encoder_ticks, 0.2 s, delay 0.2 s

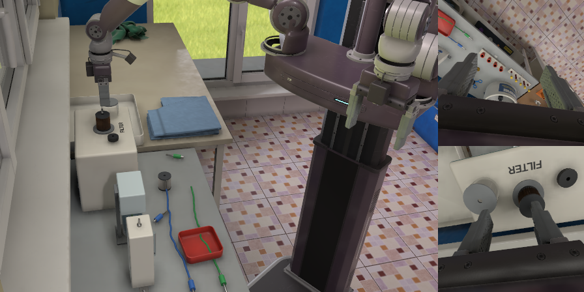R joints 49 65 10 58 -1 47 -16, 405 -591 310, 0 -1 -100, 54 84 -1, 58. L joints 10 -5 20 117 0 49 -10, 339 235 546, 0 0 -100, 0 100 0, 94. Torso joints 936. Base. Camera 1147 528 1019, -63 -54 -55, -68 73 6
2608,2786,2164,2707,2041,2579,1865,58,2159,1985,2271,3384,2048,2600,1937,94,936,0,0,2048

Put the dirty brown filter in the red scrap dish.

2567,2852,2162,2661,2044,2563,1905,58,2159,1983,2271,3386,2048,2600,1937,94,936,0,0,2048
